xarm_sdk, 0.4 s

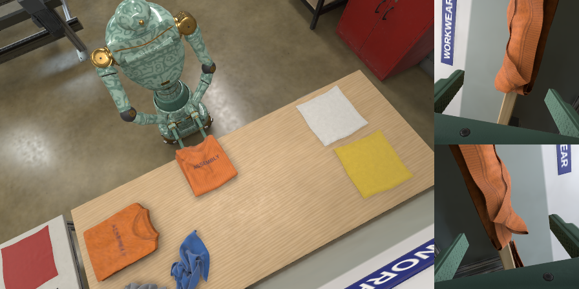R 526 -80 796, 98 0 18, -18 0 98, 110. L 522 79 794, 98 0 17, 17 0 -98, 110. Base. Camera 1181 3 2189, -36 8 -93, 43 90 -9
right.set_servo_cartesian([526.3, -80.0, 795.9, 79.8, 0.0, 90.3])
right.set_gripper_position(848)
left.set_servo_cartesian([522.1, 79.4, 794.4, -79.9, -0.1, -89.9])
left.set_gripper_position(848)
base.move(0.0, 0.0, 0.0)

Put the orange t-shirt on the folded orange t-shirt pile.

right.set_servo_cartesian([560.5, -79.5, 795.6, 78.7, 0.0, 90.3])
left.set_servo_cartesian([556.7, 80.4, 794.4, -78.9, 0.0, -90.3])
